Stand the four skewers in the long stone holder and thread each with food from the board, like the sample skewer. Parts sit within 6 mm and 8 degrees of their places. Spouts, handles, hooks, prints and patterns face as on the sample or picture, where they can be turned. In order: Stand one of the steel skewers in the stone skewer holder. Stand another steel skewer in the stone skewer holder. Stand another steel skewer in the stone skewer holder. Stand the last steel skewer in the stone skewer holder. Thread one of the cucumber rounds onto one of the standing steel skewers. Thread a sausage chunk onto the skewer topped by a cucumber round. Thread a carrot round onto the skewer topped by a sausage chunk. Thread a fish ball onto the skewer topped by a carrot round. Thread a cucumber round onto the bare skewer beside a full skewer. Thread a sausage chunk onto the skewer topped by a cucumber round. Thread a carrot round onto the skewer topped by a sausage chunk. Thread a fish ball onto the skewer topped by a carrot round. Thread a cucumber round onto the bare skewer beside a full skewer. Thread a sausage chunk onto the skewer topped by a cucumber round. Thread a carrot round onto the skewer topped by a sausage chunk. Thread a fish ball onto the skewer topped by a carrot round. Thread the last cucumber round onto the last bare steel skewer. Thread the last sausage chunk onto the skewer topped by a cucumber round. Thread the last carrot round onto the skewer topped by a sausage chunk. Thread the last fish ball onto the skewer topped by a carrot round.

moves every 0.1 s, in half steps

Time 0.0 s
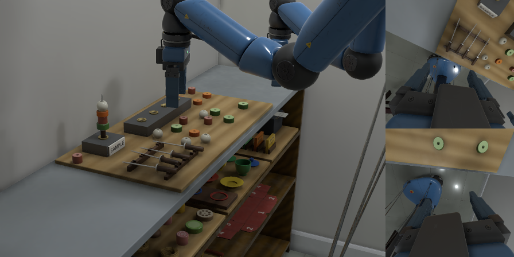C521 R565627675500600500515500599094e609594613 L491612581500600500515500599094e552578536

hold
B502500499
B508501496
B517502492
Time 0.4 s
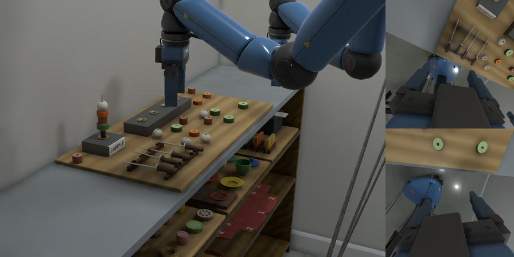C521 R565627675500600500516500599094e608594613 L490612583500600500516500599094e551578537

B524503489
B529503487
B531504486
B531504486
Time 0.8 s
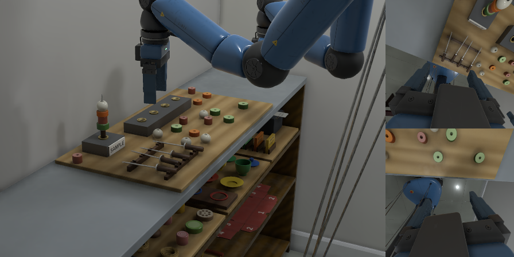C521 R555627678500600500520500598094e598594614 L476613589500600500520500598094e538578540

B528503487
B523502489
B516502493
B508501496
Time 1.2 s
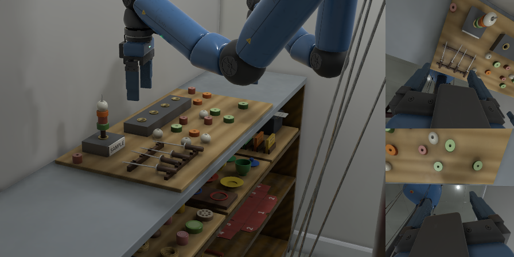C521 R549627681500600500523500597094e589594615 L468613593500600500523500597094e526578543

R504498499
hold
hold
L502498499
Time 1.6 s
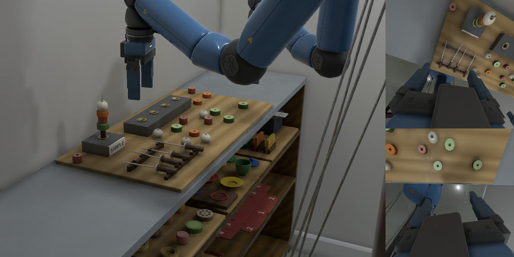C521 R550627681500600500523500597094e589594616 L469612593500600500523500597094e526578543

hold
hold
hold
hold
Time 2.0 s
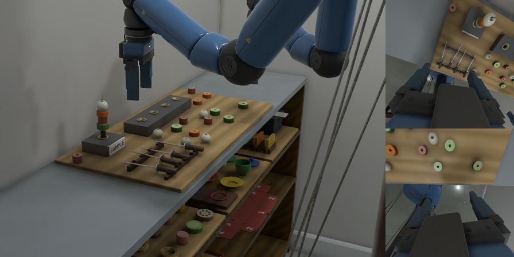C521 R550627681500600500523500597094e589594616 L468613593500600500523500597094e526578543

hold
R495502491500500500460 L498492490501502504500
R482508481499500498460 L492486479504504509500
R464514467498502494460 L484476463506506517500
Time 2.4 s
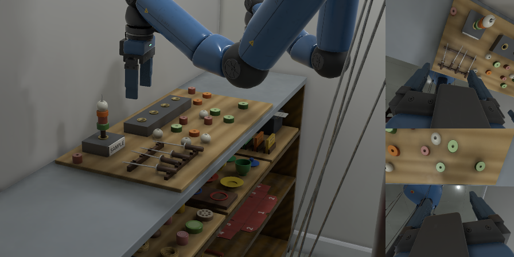C521 R547628678501600500523500597094e589594615 L467610590495600502525499597094e527579542

R449520451497502493500 L476466447509508522500
R440524439497502493500 L472460438508510527500
R435526435497504493460 L472456432509512529500
R433526436496504491460 L472454432509512529500
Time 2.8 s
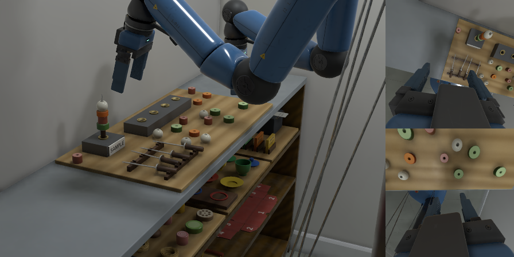C521 R533634665509600498525500597042e588594615 L461601576475596511533498594094e532585533

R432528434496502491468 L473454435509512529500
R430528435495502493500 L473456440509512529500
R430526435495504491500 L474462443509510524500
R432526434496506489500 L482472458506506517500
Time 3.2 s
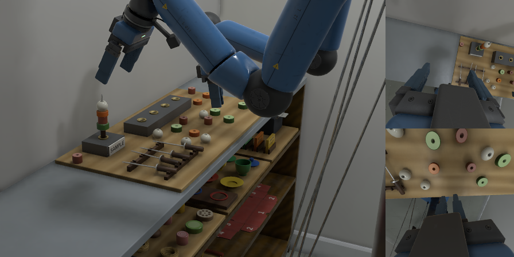C521 R518640650517599495528500596017e582594619 L456592563458588520541499591094e537588524

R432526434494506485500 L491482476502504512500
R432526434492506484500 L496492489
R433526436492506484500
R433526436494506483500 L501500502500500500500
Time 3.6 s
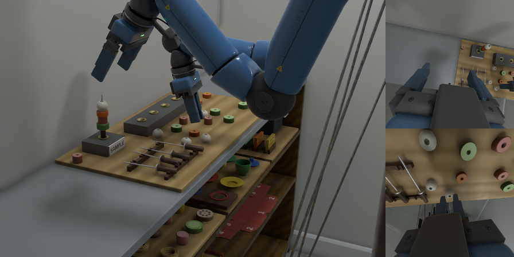C521 R503647635529595490532500595017e566591621 L455590561455587521543500591094e538589522

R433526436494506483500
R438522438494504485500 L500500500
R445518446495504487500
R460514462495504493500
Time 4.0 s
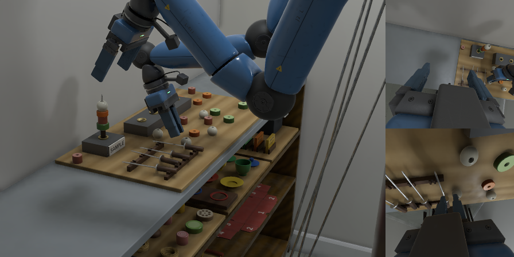C521 R490652622540591486535499594017e546583621 L455590561455587521543500591094e538589522

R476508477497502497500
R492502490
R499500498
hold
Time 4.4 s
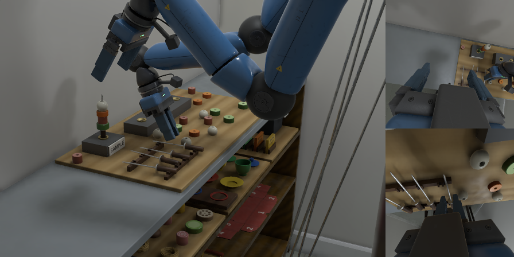C521 R489653620541590484536500593017e542580620 L455590561455587521543500590094e538589522

hold
R500510500
R500522500500502500482
R498526501
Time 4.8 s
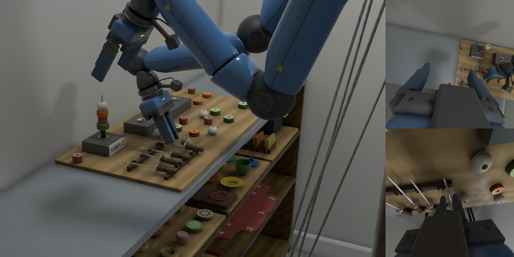C521 R489656620541590484536500593017e541580620 L455590561455587521543500590094e538589522

R499524503
R501516502
R500504500500500500500
hold
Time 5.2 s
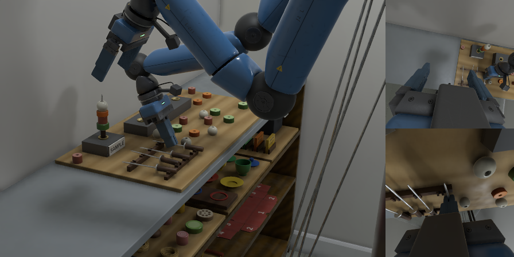C521 R488658620541590484537500593002e539579621 L455590561455587521543500590094e538589522

hold
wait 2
R501488502
R500474506501500502500
R499462520504500509500
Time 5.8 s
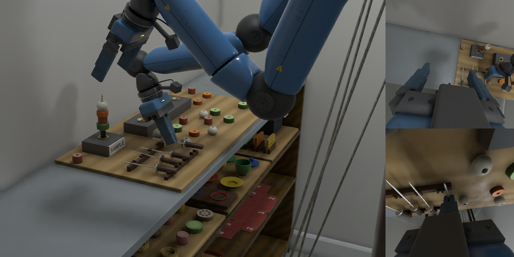C521 R488656621540590484536500593002e541580621 L455590561455587521543500590094e538589522

R501456536507500519500
R502454551510500526500
R501456559512500532500
R498458563515498533500
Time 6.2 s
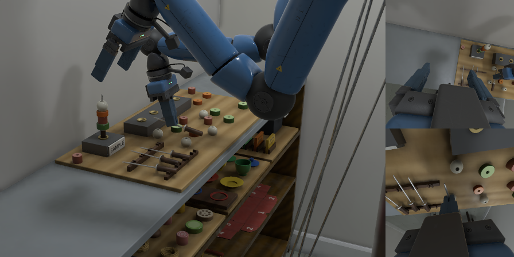C521 R488646631522597491537501593002e554586621 L455590561455587521543500590094e538589522

R499460565515498533500
R497462565513500534500
R497464565513500534500
R498466567515500533500
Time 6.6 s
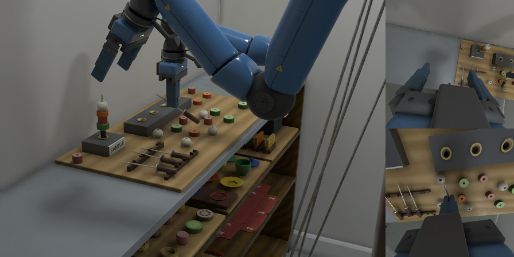C521 R487637646496600501536501593002e565590622 L455590561455587521543500590094e538589522

R498470569515500533500
R500474568514500536500
R500476566514500536500
R498478569513500534500
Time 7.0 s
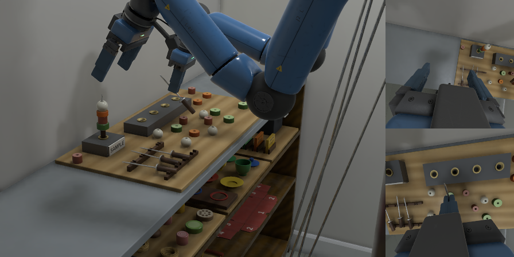C521 R487631661469595511536501593002e576593621 L455590561455587521543500590094e538589522

R499482571513500534500
R499486571515500535500
R499488571515500535500
R500492573513500534500
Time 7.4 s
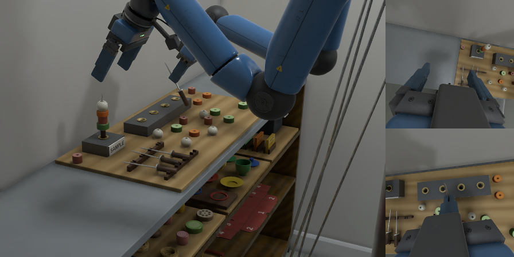C521 R487627677446582520535500594002e582594620 L455590561455587521543500590094e538589522

R502496572513500534500
R502498572514500536500
R502500572513500534500
R502504574513500534500
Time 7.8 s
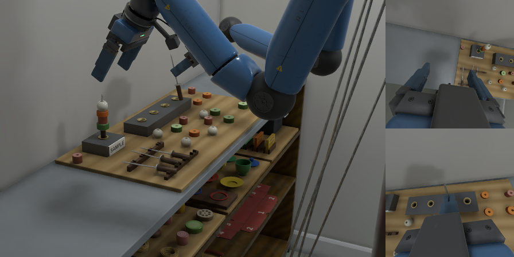C521 R487627694427562527534501594002e585594620 L455590561455587521543500590094e538589522

R504504571512500532500
R504502556511500524500
R503502535508500516500
R500500517504502509500
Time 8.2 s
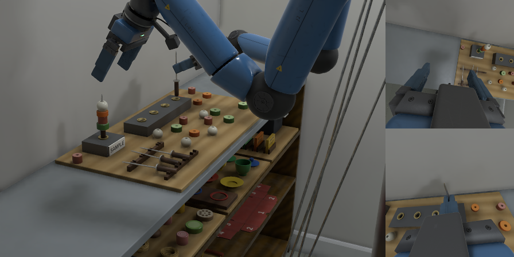C521 R488628706416545531534500594002e583593623 L455590561455587521543500590094e538589522

hold
hold
hold
hold
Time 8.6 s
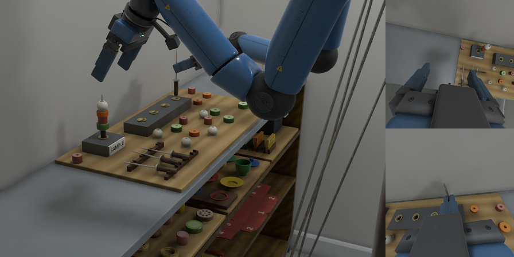C521 R488628707416544532535500594002e583593623 L455590561455587521543500590094e538589522

hold
R500508500500498500500
R499514498
R500516500
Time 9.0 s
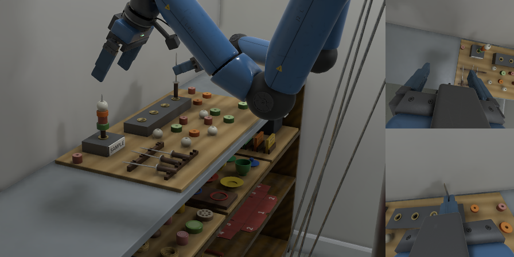C521 R487630707416544531534500594002e583593624 L455590561455587521543500590094e538589522

R500518500
R500522500
R502526499
R502526499
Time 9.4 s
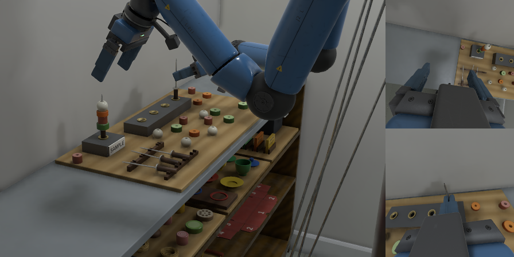C521 R488635707415544531534500594002e582593625 L455590561455587521543500590094e538589522

R500522500
R500512500
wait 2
R500500500500500500516
hold
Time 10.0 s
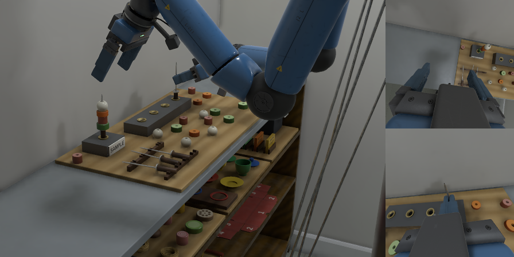C521 R488637707415543531534500594002e582593625 L455590561455587521543500590094e538589522

hold
hold
hold
hold
